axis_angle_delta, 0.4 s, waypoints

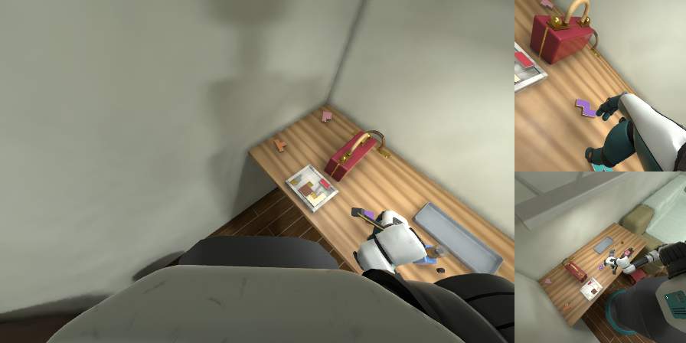R 225 -378 895, -4 -4 -100, 74 -67 0, 58, tips 15 11 125, 24 83 126, 7 83 125, -10 40 66, -21 39 60. Base. Camera 55 -3 1544, 50 2 -86, 3 -100 0

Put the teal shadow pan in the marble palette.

position: -6.2 -3.7 -1.0; rotation: 0.04 -0.06 -1.00 26.2; gripper: 5.8; thumb: 0.0 0.0 0.0; index: 0.0 0.0 0.0; middle: 0.0 0.0 0.0; ring: 0.0 0.0 0.0; little: 0.0 0.0 0.0
base: 0.0 0.0 0.0
